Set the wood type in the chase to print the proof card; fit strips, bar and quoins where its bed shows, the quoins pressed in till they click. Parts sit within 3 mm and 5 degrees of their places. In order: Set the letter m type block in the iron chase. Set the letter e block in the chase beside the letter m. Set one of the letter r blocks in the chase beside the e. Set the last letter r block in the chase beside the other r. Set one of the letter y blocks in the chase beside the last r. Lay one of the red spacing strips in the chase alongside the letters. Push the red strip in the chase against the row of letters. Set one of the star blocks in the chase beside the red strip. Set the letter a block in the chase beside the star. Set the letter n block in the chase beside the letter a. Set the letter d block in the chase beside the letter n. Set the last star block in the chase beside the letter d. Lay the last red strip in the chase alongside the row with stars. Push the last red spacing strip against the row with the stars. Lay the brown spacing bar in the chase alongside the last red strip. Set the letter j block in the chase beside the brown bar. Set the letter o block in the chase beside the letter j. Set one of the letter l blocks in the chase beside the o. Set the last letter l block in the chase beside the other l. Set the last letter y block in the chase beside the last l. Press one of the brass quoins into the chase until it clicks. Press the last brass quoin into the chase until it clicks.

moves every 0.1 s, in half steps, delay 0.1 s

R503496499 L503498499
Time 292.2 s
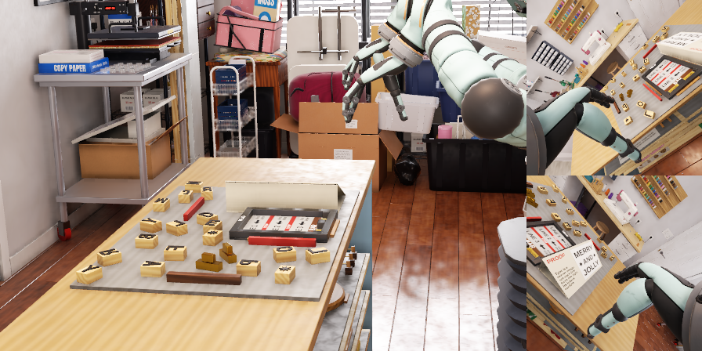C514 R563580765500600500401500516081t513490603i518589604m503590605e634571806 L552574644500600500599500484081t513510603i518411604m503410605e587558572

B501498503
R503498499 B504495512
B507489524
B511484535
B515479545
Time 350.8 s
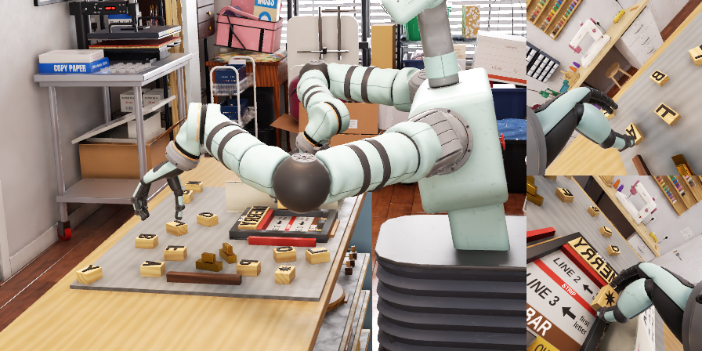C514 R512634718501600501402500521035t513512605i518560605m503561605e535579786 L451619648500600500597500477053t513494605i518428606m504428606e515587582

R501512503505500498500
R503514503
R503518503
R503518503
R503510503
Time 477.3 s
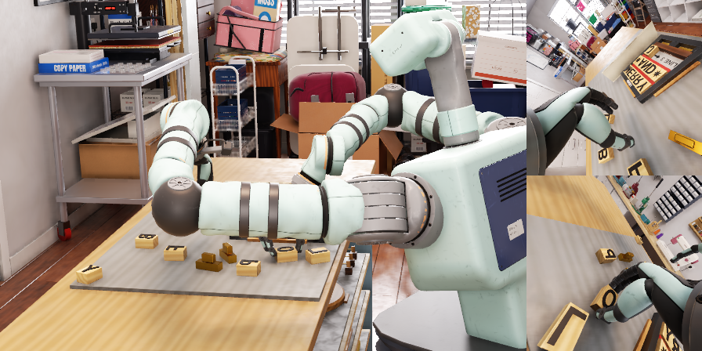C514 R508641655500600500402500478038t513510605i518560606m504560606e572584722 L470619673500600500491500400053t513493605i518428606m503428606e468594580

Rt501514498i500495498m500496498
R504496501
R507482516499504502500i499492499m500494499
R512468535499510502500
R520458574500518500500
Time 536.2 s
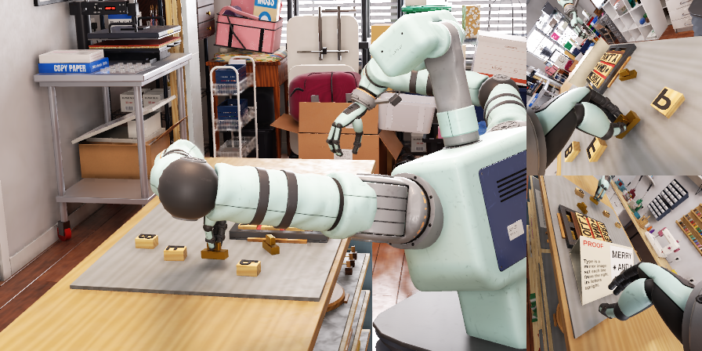C514 R550619762500600500407500464027t513519604i517559605m503559605e635584740 L478632653499600498469498405006t513471604i519452605m504451605e473579559

L583476586490428503500
L592490596490420503500
L597494604490414503500
L600496608491412501500
L601498606491410501500
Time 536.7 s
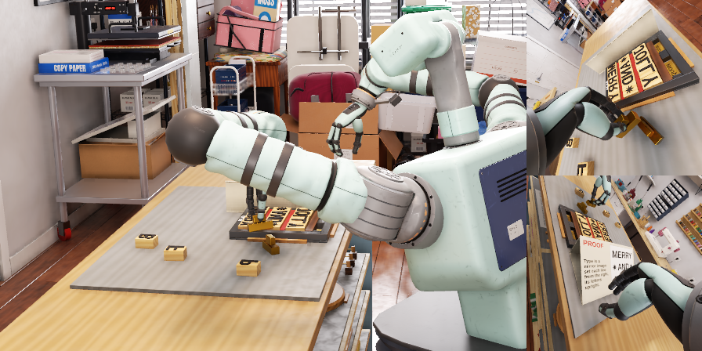C514 R550619763500600500407500464027t513519604i517559605m503559605e635584740 L502629679503599487542487410006t513471604i520453605m504451605e477564598

L601498604490410498500
L599496603491410496500
L590498593493418495500
L575504577496432494500
L554510553498450495500t504477490
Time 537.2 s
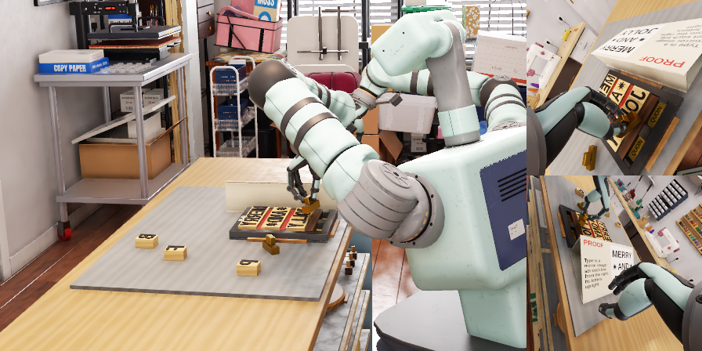C514 R551619763500600500407500464027t513519604i517559605m503559605e635584740 L527629706517598486592479467006t513471604i520453605m504451605e512558638

L531516529500470496500
L515514510501486498500
L504506500
L501500498
hold
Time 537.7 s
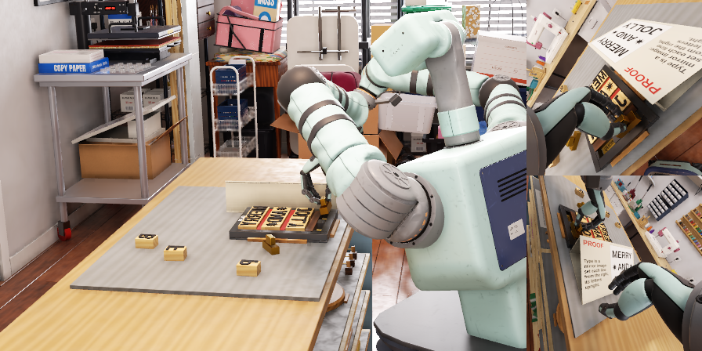C514 R550619762500600500407500464027t513519604i517559605m503559605e635584740 L531632711520597488596478481006t513471604i520453605m504452605e519561644

hold
hold
hold
Lt505477490m500510495
hold
L498496495
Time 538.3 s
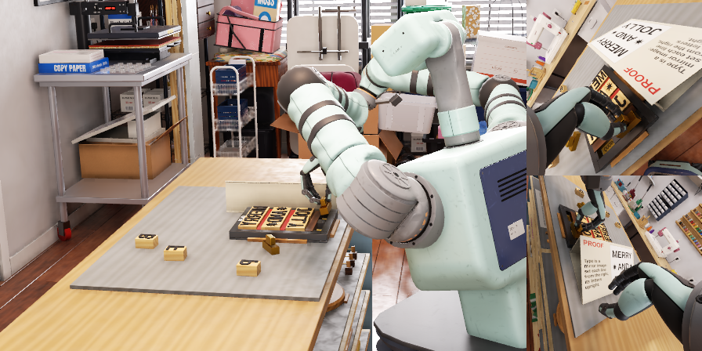C514 R550619763500600500407500464027t513519604i517559605m503559605e635584740 L531633711520597488595478480006t514471604i520453605m503452605e519561644

hold
L500496496
hold
hold
hold
Le481526505
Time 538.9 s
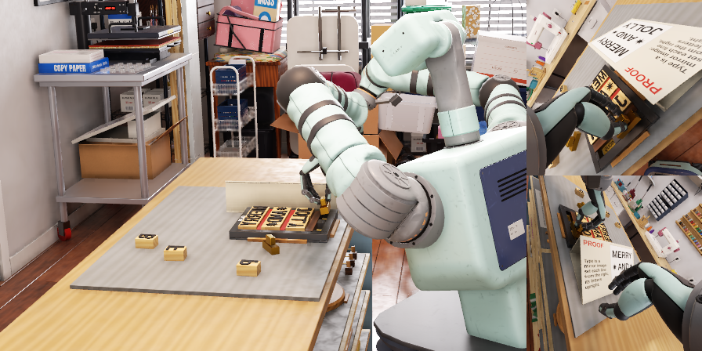C514 R550619763500600500407500464027t513519604i517559605m503559605e635584740 L531632711520597488595478480006t515472604i520453605m503453605e519561644

Le467542507
Le469546509
L495502496494504493500
L493508495488508487500
L495508496490506487500
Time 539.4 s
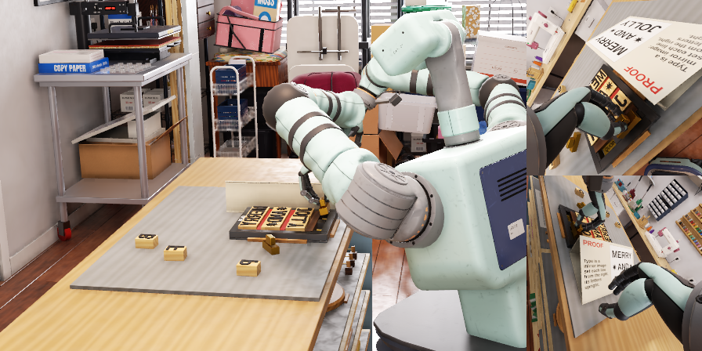C514 R550619762500600500407500464027t513519604i517559605m503559605e635584740 L530634710525595483594472479006t515472604i520453605m503453605e512570645

L498502499497502492500
L500500500501500496500
L499500497505500498500
L498500495510500497500
L498498493513500499500
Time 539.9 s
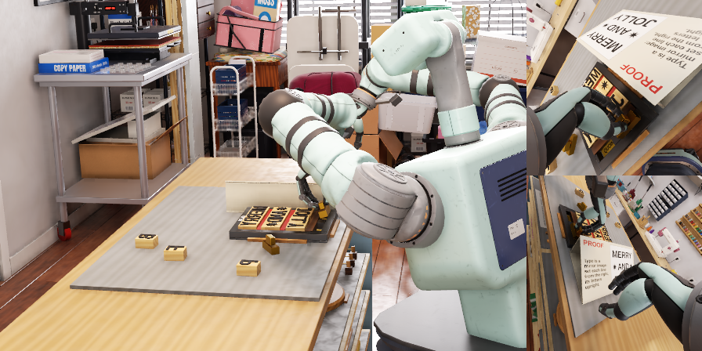C514 R551619763500600500407500464027t513519604i517559605m503559605e635584740 L530635711529595485592468477006t515472604i520453605m503453605e509572644

L498496493513500510500
L502494494510500523500
L506496496508500529500
L510500495507502526500t502476490i496515493
L508504495506500524500
